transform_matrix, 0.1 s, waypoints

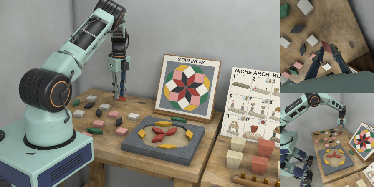R 627 199 73, 1 0 -100, 99 -17 1, 28. Base. Camera -520 -667 652, 78 51 -37, 55 -83 2
matrix: 0.169 0.986 0.005 0.627 0.986 -0.169 -0.001 0.199 0.000 0.005 -1.000 0.073; gripper: 0.028
base: 0.000 0.000 0.000

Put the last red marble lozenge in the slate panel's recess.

matrix: 0.261 0.965 0.000 0.590 0.965 -0.261 0.000 0.110 0.000 0.000 -1.000 0.091; gripper: 0.025
